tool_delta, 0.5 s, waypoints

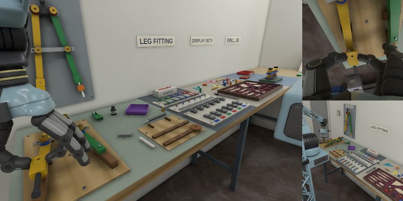R -256 236 282, 10 99 -8, 95 -7 32, 26, tips 0 -26 157, 30 94 176, 0 23 160, -30 94 177. Camera 297, -1 33 95, 100 4 0

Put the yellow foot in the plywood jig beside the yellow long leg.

R501494521501497504485t500503498i500500500m500494498r500500500
